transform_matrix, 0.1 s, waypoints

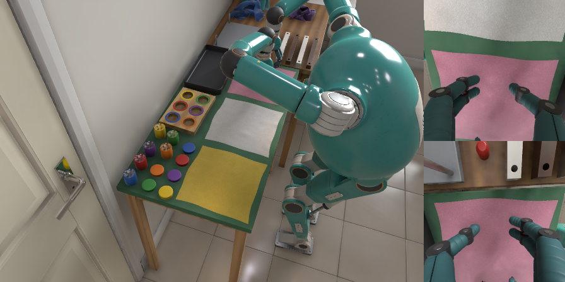R 358 -298 42, 0 0 -100, -100 0 0, 50, tips 0 -34 145, 12 33 147, -12 33 147. L 357 -141 40, -1 0 -100, 100 0 -1, 50, tips 0 34 145, 12 -33 147, -12 -33 147. Base. Camera 181 1010 1009, 21 -62 -76, -94 -33 1
right matrix: -0.001 -1.000 -0.004 0.358 -1.000 0.000 0.004 -0.298 -0.004 0.004 -1.000 0.042; gripper: 0.050; thumb: 0.000 -0.034 0.145; index: 0.012 0.033 0.147; middle: -0.012 0.033 0.147
left matrix: 0.004 1.000 -0.009 0.357 1.000 -0.004 -0.001 -0.141 -0.001 -0.009 -1.000 0.040; gripper: 0.050; thumb: 0.000 0.034 0.145; index: 0.012 -0.033 0.147; middle: -0.012 -0.033 0.147
base: 0.000 0.000 0.000

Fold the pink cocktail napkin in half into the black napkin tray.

right matrix: -0.009 -1.000 -0.008 0.357 -1.000 0.009 0.002 -0.298 -0.002 0.008 -1.000 0.033; index: 0.012 0.033 0.146; middle: -0.012 0.033 0.146
left matrix: 0.008 1.000 -0.007 0.359 1.000 -0.008 -0.003 -0.140 -0.003 -0.007 -1.000 0.031
